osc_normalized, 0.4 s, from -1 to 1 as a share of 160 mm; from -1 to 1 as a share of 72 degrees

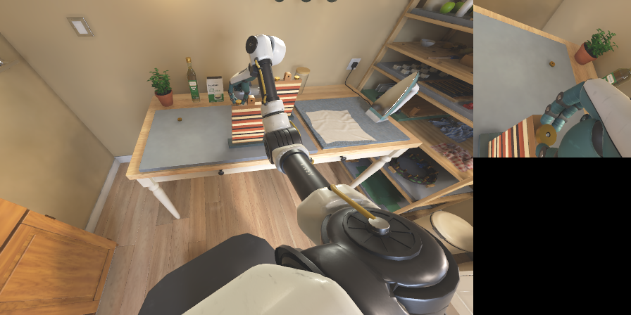R 620 -351 293, 0 -1 -100, 79 61 0, 21, tips 15 27 124, 24 64 126, 6 64 126, -10 40 66, -21 39 60. Base. Head -29 49. Camera 81 -42 666, 55 -31 -78, -48 -88 2

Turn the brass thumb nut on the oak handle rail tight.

[-0.010, -0.003, 0.003, -0.002, 0.005, -0.565, 0.91, 0.004, 0.061, -0.012, -0.003, -0.014, -0.010, 0.000, -0.010, -0.011, 0.001, 0.000, -0.021, -0.002, 0.000, -0.012, 0.000, 0.000, 0.000, 0.000, 0.000]
